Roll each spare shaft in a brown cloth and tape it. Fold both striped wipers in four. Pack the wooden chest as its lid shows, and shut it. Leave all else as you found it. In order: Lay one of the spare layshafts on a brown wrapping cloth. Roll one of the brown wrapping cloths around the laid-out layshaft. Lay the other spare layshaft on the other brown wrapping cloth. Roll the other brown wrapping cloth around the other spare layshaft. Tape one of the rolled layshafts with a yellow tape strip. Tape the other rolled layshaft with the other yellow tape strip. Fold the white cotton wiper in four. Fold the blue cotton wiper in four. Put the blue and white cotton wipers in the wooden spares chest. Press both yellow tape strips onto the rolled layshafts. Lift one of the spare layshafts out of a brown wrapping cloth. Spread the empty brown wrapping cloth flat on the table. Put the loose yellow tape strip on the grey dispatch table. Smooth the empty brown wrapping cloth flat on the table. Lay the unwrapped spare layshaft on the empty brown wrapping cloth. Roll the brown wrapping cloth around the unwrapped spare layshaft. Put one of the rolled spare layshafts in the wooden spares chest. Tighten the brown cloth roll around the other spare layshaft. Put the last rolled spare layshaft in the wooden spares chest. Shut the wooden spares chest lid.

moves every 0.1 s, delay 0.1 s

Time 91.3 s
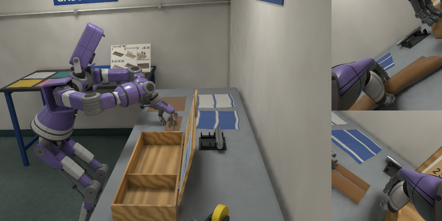C522 R490667619491600501599509489022t515528624i521565625m504565626r487566622e405620583 L494686670530595496406531513037t515481625i521429626m504429626r488429622e440630747

Lt500495500i500507500m500506500r500505500
Lt500494499i500507499m500506499r500505500
Lt500496499i500509499m500507499r500505500
Li500505499m500502499r500506500
L499502500t501483497i500511497m500505498r500506500
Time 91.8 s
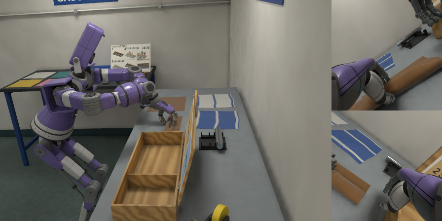C522 R490667619491600501599509489022t515528624i521565625m504565626r487566622e405620583 L494686670531595496406531513033t515481625i521433626m504433626r488435622e440630747

Lt502470492i499516494m500508496
Lt503462488i499520493m500510496r500507498
Lr501508497
Lt503463488
Li500520493
